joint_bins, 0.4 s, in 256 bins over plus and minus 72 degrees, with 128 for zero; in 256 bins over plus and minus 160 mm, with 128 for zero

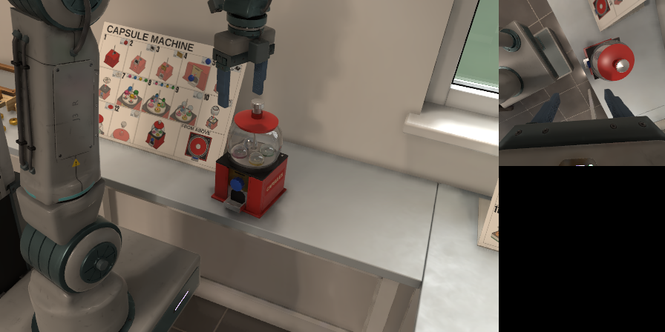R joints -77 -1 -3 102 0 78 96, 170 367 307, 0 0 -100, 38 92 0, 80. Torso joints 394. Base. Camera 479 -426 718, -28 78 -56, 92 38 7

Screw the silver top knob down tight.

done
